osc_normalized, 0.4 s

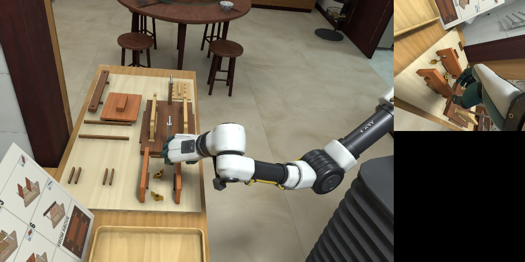R 603 -315 114, -14 -53 -84, 97 -26 0, 32, tips 15 23 125, 20 71 126, 4 70 125, -13 71 121, -28 73 109. Base. Camera 823 320 777, -29 -72 -63, -95 30 10

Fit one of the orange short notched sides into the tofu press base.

[0.002, 0.000, -0.032, 0.000, 0.000, 0.000, 0.32, 0.000, 0.000, 0.000, 0.000, 0.000, 0.000, 0.000, 0.000, 0.000, 0.000, 0.000, 0.000, 0.000, 0.000, 0.000, 0.000, 0.000, 0.000]
